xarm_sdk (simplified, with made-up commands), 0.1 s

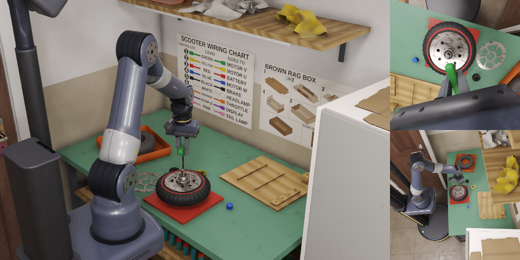R 450 133 183, 0 0 -100, -52 86 0, 15. Base. Camera -595 -1011 1060, 62 64 -45, 72 -70 -1
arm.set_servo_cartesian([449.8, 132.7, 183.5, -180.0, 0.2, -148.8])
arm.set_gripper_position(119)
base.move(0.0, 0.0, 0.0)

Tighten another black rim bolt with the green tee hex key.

arm.set_servo_cartesian([449.4, 133.4, 189.0, -180.0, 0.2, -134.3])
arm.set_gripper_position(0)
base.move(0.2, 0.0, 0.0)
